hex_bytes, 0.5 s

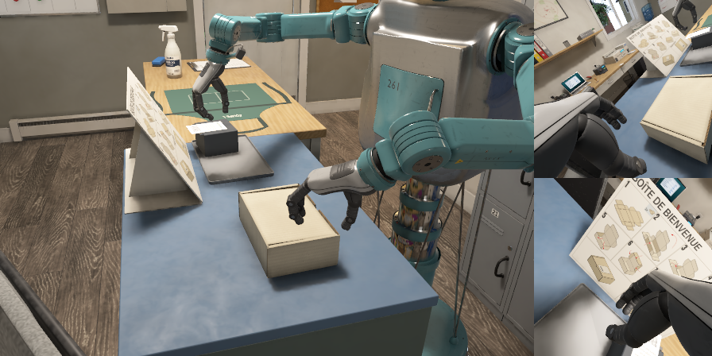R -140 404 1212, 30 95 10, -90 32 -30, 29, tips 15 25 124, 21 69 125, 4 69 126. L 95 408 658, -7 97 25, 97 13 -21, 62, tips 16 -8 125, 21 -85 125, 4 -85 126. Base. Camera 1430, 0 45 89, 100 0 0

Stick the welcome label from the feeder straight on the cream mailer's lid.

2E5A857D79897E37ADB0C8008008008008008008008008008008008008008008005B5800800800800800800800800800800800800
